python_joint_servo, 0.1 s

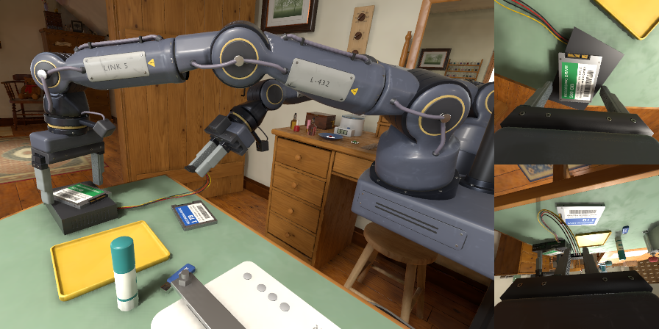R joints -47 96 46 42 -52 31 -13, 331 491 102, 0 75 -66, -100 0 0, 23. L joints 52 64 2 21 -12 76 -21, 462 705 51, 7 4 -100, -50 87 0, 94. Torso joints 505. Camera -132 727 294, 74 -58 -33, -60 -80 7
right.servo_j([-0.815, 1.668, 0.809, 0.738, -0.899, 0.537, -0.228])
right.gripper.move(0.023)
left.servo_j([0.903, 1.116, 0.033, 0.360, -0.207, 1.323, -0.371])
left.gripper.move(0.094)
torso.move(0.505)

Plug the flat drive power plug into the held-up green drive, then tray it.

right.gripper.move(0.000)
left.servo_j([0.904, 1.123, 0.033, 0.357, -0.207, 1.320, -0.372])
